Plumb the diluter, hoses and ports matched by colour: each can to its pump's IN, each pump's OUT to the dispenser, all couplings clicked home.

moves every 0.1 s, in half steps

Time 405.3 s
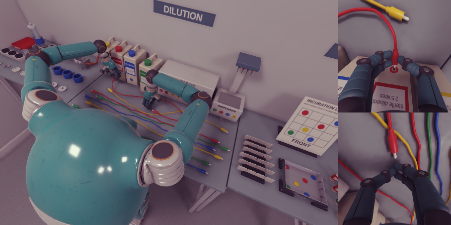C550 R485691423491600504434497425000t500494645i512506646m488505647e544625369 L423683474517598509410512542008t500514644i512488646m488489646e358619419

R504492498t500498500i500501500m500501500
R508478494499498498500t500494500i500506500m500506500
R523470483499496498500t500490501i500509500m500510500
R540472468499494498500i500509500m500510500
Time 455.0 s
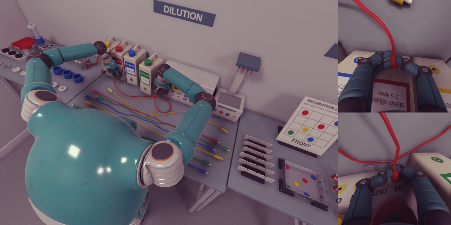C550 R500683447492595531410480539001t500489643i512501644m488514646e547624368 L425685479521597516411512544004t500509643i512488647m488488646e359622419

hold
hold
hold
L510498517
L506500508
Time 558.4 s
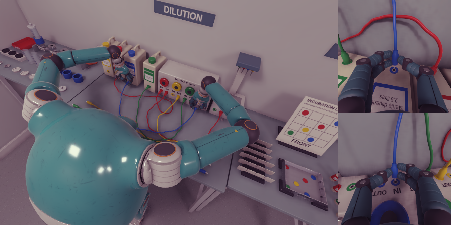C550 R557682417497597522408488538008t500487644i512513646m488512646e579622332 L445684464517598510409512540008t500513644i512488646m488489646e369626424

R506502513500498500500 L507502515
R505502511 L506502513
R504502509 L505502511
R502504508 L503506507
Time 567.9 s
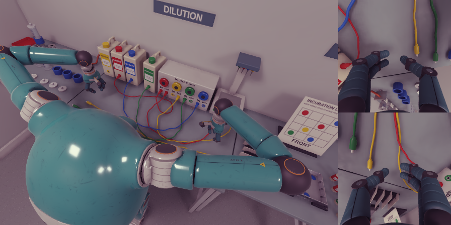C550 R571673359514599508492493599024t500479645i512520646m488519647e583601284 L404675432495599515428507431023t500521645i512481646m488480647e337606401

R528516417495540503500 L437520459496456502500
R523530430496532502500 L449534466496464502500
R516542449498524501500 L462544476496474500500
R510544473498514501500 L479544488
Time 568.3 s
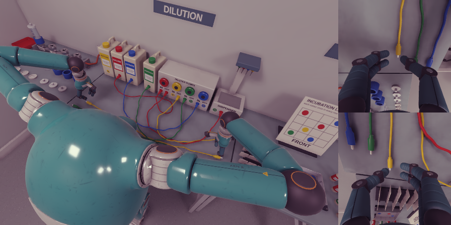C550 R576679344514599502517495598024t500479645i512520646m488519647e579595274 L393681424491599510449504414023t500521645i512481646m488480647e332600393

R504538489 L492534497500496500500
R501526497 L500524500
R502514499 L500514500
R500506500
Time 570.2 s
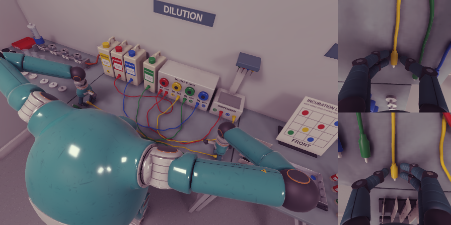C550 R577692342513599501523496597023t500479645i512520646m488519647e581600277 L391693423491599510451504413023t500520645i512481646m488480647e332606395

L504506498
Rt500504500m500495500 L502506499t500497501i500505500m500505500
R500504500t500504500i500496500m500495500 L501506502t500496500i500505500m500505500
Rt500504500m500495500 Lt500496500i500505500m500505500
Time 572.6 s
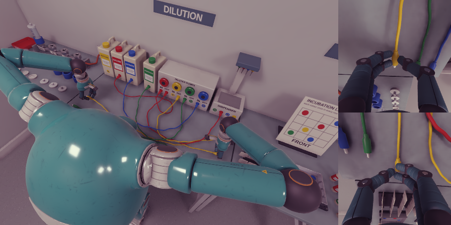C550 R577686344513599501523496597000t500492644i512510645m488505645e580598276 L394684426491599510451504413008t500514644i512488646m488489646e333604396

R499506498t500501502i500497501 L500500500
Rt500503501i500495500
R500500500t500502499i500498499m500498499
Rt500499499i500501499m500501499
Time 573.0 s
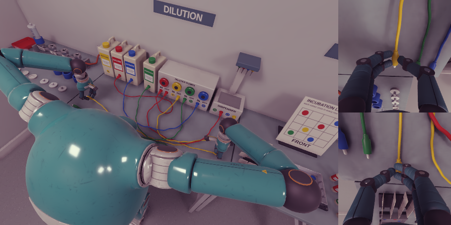C550 R577687344513599501523496597000t500493646i512506647m488505647e580598276 L394684426491599510451504413008t500514644i512488646m488489646e333604396

R500498500t500492500i500507500m500508500
Rt500488501i500512501m500514501
R500498500t500489501i500511501m500514501
R500496500t500493500m500509500
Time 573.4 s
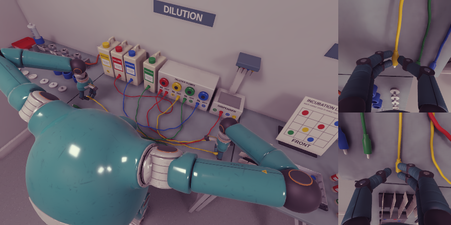C550 R577686344513599501523496597016t500483646i512516647m488515647e580598276 L394684426491599510451504413008t500514644i512488646m488489646e333604396

hold
R500488500
R500480500
R500476500
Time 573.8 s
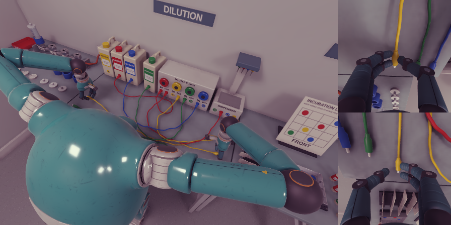C550 R577684343513599501523496597023t500480645i512519647m488519646e580597275 L394684426491599510451504413008t500514644i512488646m488489646e333604396

R501478502
R501486502
R500494500
hold
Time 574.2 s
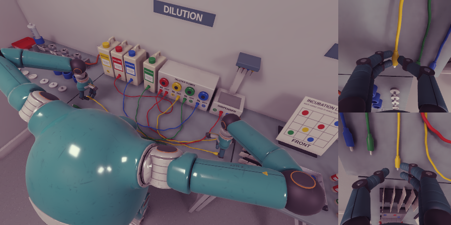C550 R577680344513599501523496597023t500480645i512519647m488520646e579596274 L394684426491599510451504413008t500514644i512488646m488489646e333604396

Lt500472484i500524488
hold
hold
R504504509501502502500
R508508516
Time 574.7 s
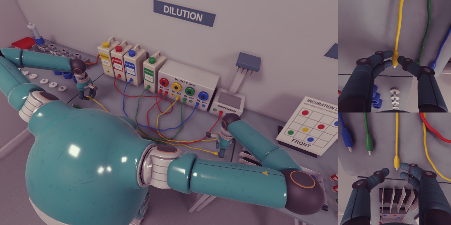C550 R577681345513599501524496597023t500480645i512519647m488520646e579596275 L394684426491599510451504413008t500514644i512488646m488489646e333604396

R507516515499502503500
R505524506
R503530501
R500530500
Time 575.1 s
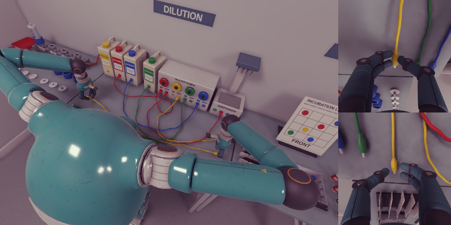C550 R578686346512599500525497597023t500480645i512519647m488520646e581600277 L394684426491599510451504413008t500514644i512488646m488489646e333604396

R500526500
R500522500
R498518501
R500512500
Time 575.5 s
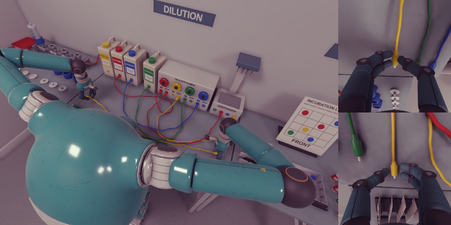C550 R578691346512599500525497597023t500480645i512519647m488520646e582602279 L394684426491599510451504413008t500514644i512488646m488489646e333604396

R500506500
hold
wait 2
R499506498
R499508498
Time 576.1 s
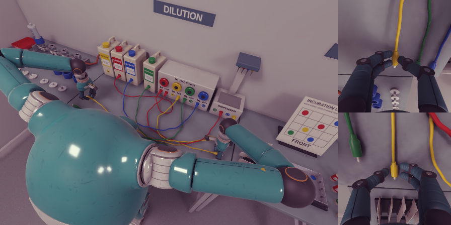C550 R578692346512599501525497597023t500480645i512519647m488520646e582603279 L394684426491599510451504413008t500514644i512488646m488489646e333604396

R500508500501500502500
hold
Ri500501500
hold
hold
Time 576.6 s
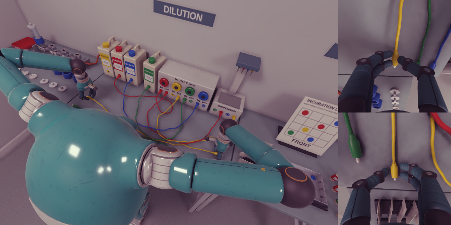C550 R578692346511599501525496597022t500480645i512519646m488520646e582603279 L394684426491599510451504413008t500514644i512488646m488489646e333604396

R498504501t500504500i500496500m500495500
R496506502
R498506501t500504500
Rt500504500i500496500m500495500
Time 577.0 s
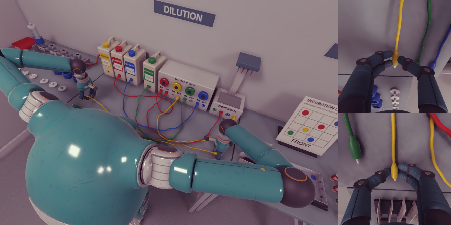C550 R578692346511599501525496597015t500483645i512516646m488515646e582603279 L394684426491599510451504413008t500514644i512488646m488489646e333604396

Rt500504500i500496500m500495500
Rt500499500m500495500
Rt500505498i500497499m500496498
R502506499t500518492i500488495m500487494
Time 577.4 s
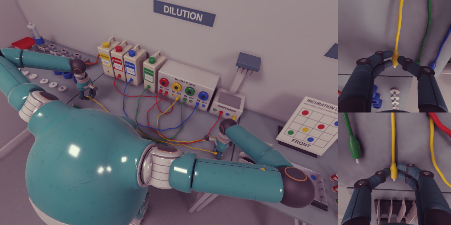C550 R578692347511599501525496597012t500484645i512514646m488512647e582603279 L394684426491599510451504413008t500514644i512488646m488489646e333604396

Rt500529484i500480490m500479489
Rt500531482i500477489m500476488
R500500500
R500494500t500529483
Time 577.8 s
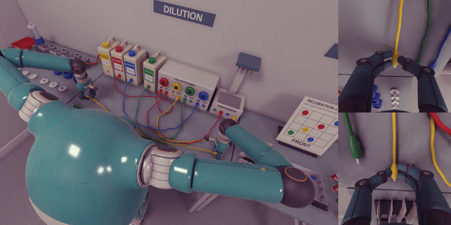C550 R578692346511599501525496597008t500487644i512513645m488512646e582603279 L394684426491599510451504413008t500514644i512488646m488489646e333604396

R500478504t500525487i500480491m500479490
R501464511t500520490i500484493m500483492
R503458516
R503462521
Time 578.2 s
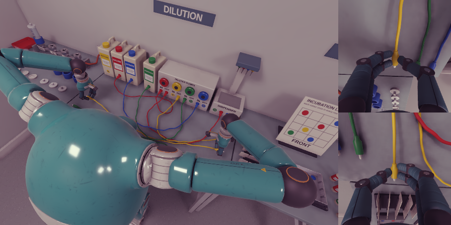C550 R578685349511599501525496597009t500486644i512513646m488512646e582601279 L394684426491599510451504413008t500514644i512488646m488489646e333604396

R502476514
hold
Lt500473485i500525487m500523488
hold
R501498502 L501498502
R507484515 L507484515
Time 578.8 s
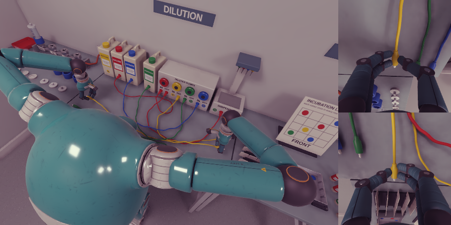C550 R578682350511599501525496597009t500486644i512513646m488512646e582601280 L394684426491599510451504413008t500514644i512488646m488489646e333604396

R513468529500498500500 L514466531500502500500
R519462551500488500500 L522458552500514500500
R523464569501474497500 L528460571502526499500
R521474585504462498500 L533474586502538499500
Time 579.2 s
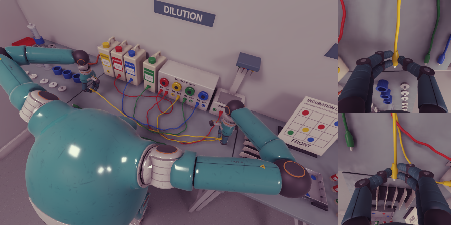C550 R582675360511599502515496599009t500486644i512513646m488512646e584604286 L399676437492599511443505418008t500514644i512488646m488489646e336606400

R513488591504456498500e511530567 L534486592504546498500
R485498593504454498500 L526496585504550498500
R456500591505452497500 L514500573504550498500
R431502585505452497500 L503502558503550497500
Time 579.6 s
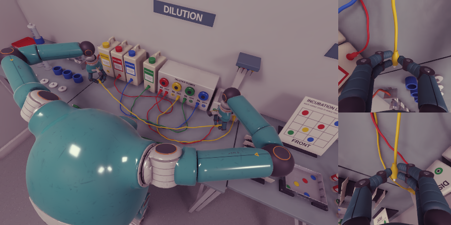C550 R579673380510599509481493598009t500486644i512513646m488512646e586611301 L405675455498599514418506443008t500514644i512488646m488489646e342613408

R415502579504452498500 L497502546505550496500
R406504572504452498500 L493504536505550497500
R404504569505454497500e483520578 L488504532504550498500
R400504566505454497500e478516581 L487504528504550498500
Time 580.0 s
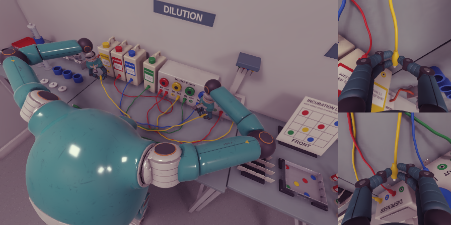C550 R560674397508599515448491585009t500486644i512513646m488512646e583617319 L404675463506599515403509477008t500514644i512488646m488489646e342614408

R396504566504452498500e472518583 L487504528504550498500
R394506566504452500500e465520587 L484504527504550498500
R391504570504454500500 L485502529504550498500
R390504573504454498500 L486504531504548498500
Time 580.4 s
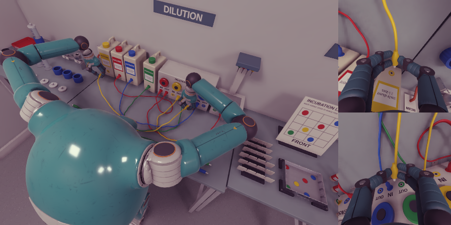C550 R536675412503598520421490561009t500486644i512513646m488512646e576621337 L401676470513598513402511515008t500514644i512488646m488489646e342615408

R392508572504456498500 L488510532504544498500
R414516571503468501500 L493518536502534499500
R441522567503482501500 L501526539503520501500
R471526551502492499500t500521489i500482492m500482491 L508530536501510502500
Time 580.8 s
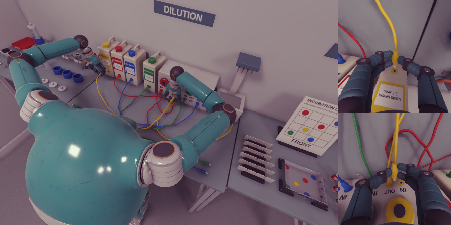C550 R517678427499598521409490540009t500486644i512513646m488512646e563625354 L399680477517598510409512539008t500514644i512488646m488489646e346619411

R492524535t500520491i500484493m500483492 L509528529e527514521
R503518521 L507518519
R505510511 L502508510
Rt500520490 L502504504
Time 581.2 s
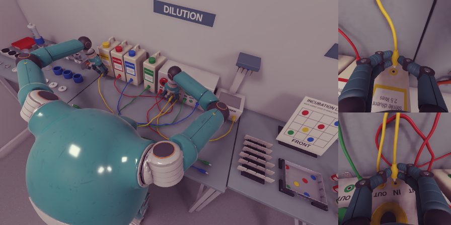C550 R517682432499598522408490539009t500486645i512513645m488512646e559627358 L401684482517598510409512540008t500514644i512488646m488489646e350622414

L501502502
R500500500
hold
hold
R502502504500496500500 L504500505
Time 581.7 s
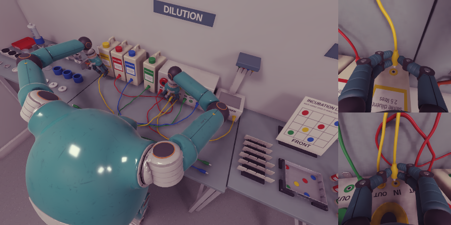C550 R517682432499598522408490539009t500486645i512513645m488512646e559627358 L401684482517598510409512540008t500514644i512488646m488489646e350622414

R502502510498492501500 L507500510501498497500
R504502514 L509500514
R505500515500496500500 L509500516
R504502514 L509502514
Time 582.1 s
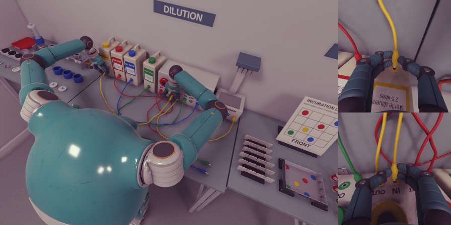C550 R518682435498598521407490535009t500486645i512513645m488512646e558627359 L403684485518598510409513539008t500514644i512488646m488489646e352623416

R504504509 L505504511
R503506507 L503504507
R503506507 L503506507
R503504505 L503504505
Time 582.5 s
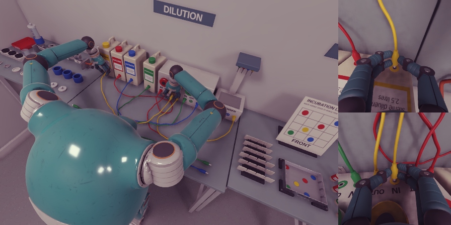C550 R519684437498598521407490535009t500486645i512513645m488512646e557628359 L404686487518598510409513539008t500514644i512488646m488489646e354624417

R502502504 L503500505
R502498504 L502498504
R503498505t500523488i500481491m500481491 L502498504
R503498507t500526486i500479490m500479490 L503498505
